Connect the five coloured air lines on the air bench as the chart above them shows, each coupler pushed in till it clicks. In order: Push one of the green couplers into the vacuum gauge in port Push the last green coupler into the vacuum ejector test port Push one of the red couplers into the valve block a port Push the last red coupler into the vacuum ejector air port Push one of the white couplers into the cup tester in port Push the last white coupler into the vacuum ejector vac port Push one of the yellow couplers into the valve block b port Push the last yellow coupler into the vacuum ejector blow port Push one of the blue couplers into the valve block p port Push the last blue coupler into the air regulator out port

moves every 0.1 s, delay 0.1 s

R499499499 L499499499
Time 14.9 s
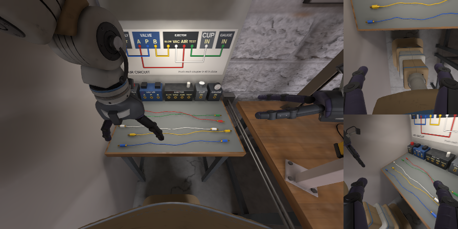C548 R563556308421544543557527578126t500426646i500574647e644534226 L474572291500600499600500503126t500575646i500426647e421497287 E499548

hold
hold
R498498498
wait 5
R499497497 L500499498t500499500i500501500
R499490490 L507499498t500488500i500512500e509495498
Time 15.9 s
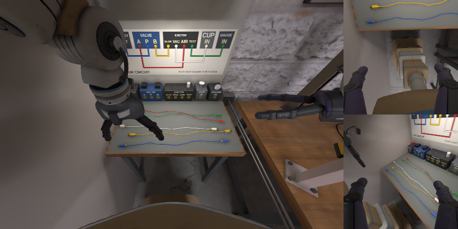C548 R563555308421544543557527578126t500426646i500574647e644534226 L474572291500600499600500503126t500575646i500426647e421497287 E499548

R499481481 L517499499e517490494
R500471472 L526499499t500489500i500511500e526486491
R500466467 L531499498t500493500i500511500e531486489
R499467469 L530499499t500494500i500511500e530489489
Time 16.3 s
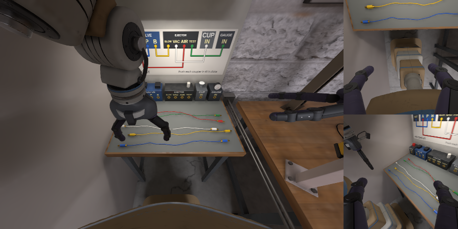C548 R564547299421544544558526577126t500426646i500574647e642533219 L483572291499600499600501503105t500561646i500439647e428493285 E499548

R499472473 L525499500t500495500i500511500e525494492
R498478479 L518499500t500494500i500511500
R498483485 L513499500t500493499i500511495
R498490491 L506499499t500492500i500511491
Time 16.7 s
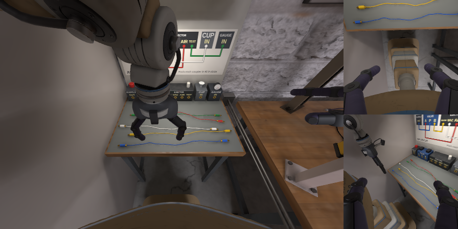C548 R564537290422544544558526577126t500426646i500574647e640534211 L493572292499600499600501503084t500554646i500453647e439490282 E499548

Lt500492500i500513485
Lt500492496i500511488
Lt500492493i500510493
Lt500492490i500510497
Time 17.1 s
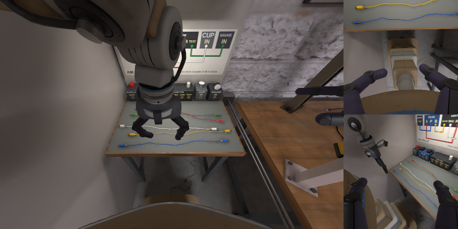C548 R564535288421544543557527577126t500426646i500574647e640534209 L494572292500600499600500503056t500543644i500469632e440490282 E499548

Lt500488487i500506499
R498498498 L499498498t500490491i500505500
R497497498 L498498498t500492495i500505500
L498498498t500495499i500504500
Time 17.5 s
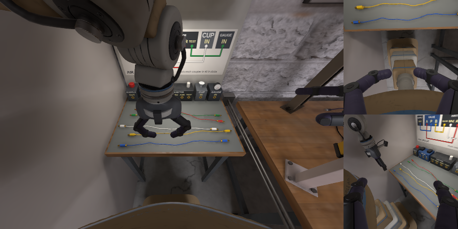C548 R563535288421544543557527578126t500426646i500574647e640534209 L494571292500600500600500503036t500530631i500477631e440490282 E499548

Lt500495500
Lt500495500
Lt500496499i500502499
R499497498 L499498499t500500499
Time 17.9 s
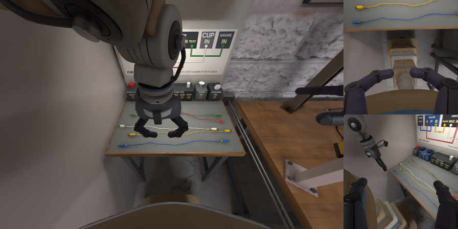C548 R563535288421544543557527578126t500426646i500574647e640534210 L494571292500600500600500503026t500523630i500480631e440490282 E499548

R499492498e499490497 L499492499t500497498i500507497e501497503
R499484499e498480495 L498484498t500499500i500501500e501491505
R498476499e498473496 L498477498t500496499i500504499e501485504
R498471499e499473499 L498472499t500499501i500496502e502481502
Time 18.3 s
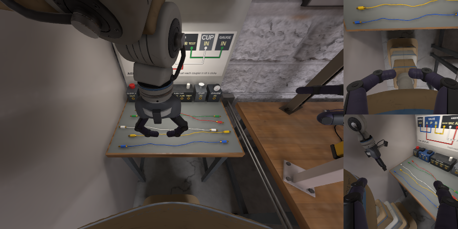C548 R563534288421544543557527578126t500426646i500574647e639534209 L494571292500600499600500503020t500521629i500484629e440492283 E499548

R498473499e499474499 L499473499e503481502
R499476499e499475498 L500476499e503481502
R499478498e499476497 L499479499e503482503
R499477498e499475497 L499478498e502482503
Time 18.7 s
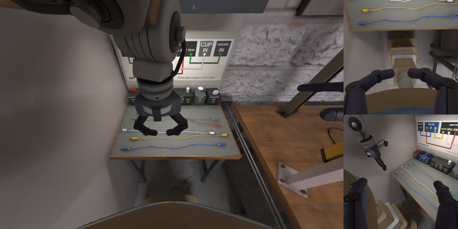C548 R563533288421544543557527578126t500426646i500574647e639532209 L494570292500600499600500503022t500520630i500481631e440493284 E499548

R498481499e498476496 L498481498e502485505
R498487499e498481496 L498488499e502491506
L499495499e502498505
hold
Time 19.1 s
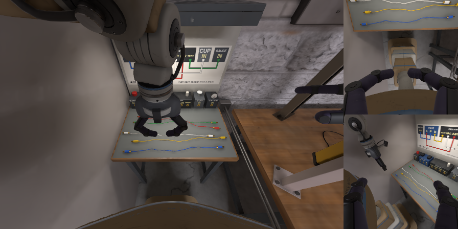C548 R563535289421544543557527578126t500426646i500574647e638530207 L494572292500600499600500503022t500520630i500481631e440495286 E499548

hold
hold
hold
B500499498
B501497491
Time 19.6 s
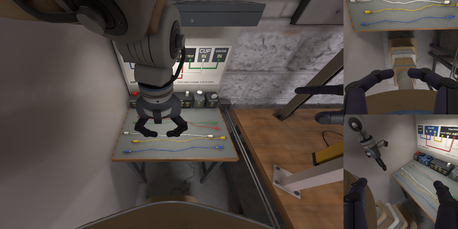C548 R563535288421544543557527578126t500426646i500574647e638530207 L494571292500600499600500503022t500520630i500481631e440495286 E499548

B502494481
B503491470
B503489461
B504486451
